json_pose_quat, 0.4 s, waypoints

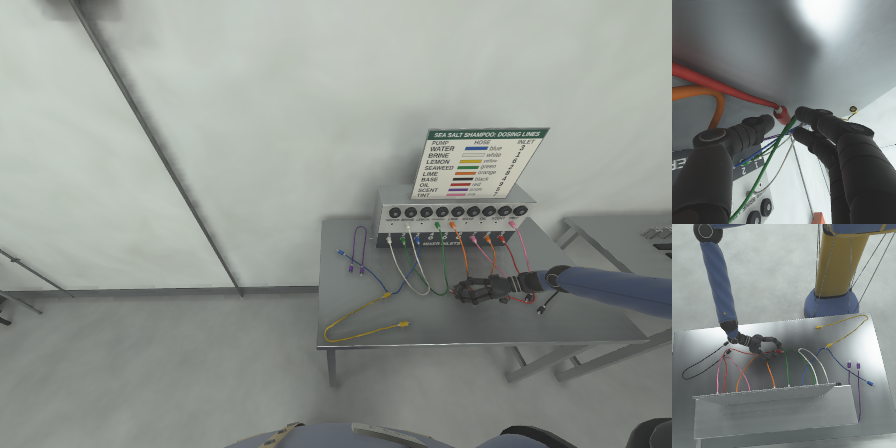R 637 -543 879, 20 81 -55, -85 42 31, 25, tips 0 -24 177, 15 23 178, -15 23 178. Base. Camera 138 -12 1746, 73 -1 -68, -1 -100 -1
{"arm": {"position": [0.637, -0.543, 0.879], "rotation": [0.309, -0.401, 0.785, 0.358], "gripper": 0.025, "thumb": [0.000, -0.024, 0.177], "index": [0.015, 0.023, 0.178], "middle": [-0.015, 0.023, 0.178]}, "base": [0.000, 0.000, 0.000]}

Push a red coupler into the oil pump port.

{"arm": {"position": [0.638, -0.544, 0.875], "rotation": [0.310, -0.401, 0.785, 0.357], "index": [0.015, 0.024, 0.178], "middle": [-0.015, 0.024, 0.178]}, "base": [0.000, 0.000, 0.001]}
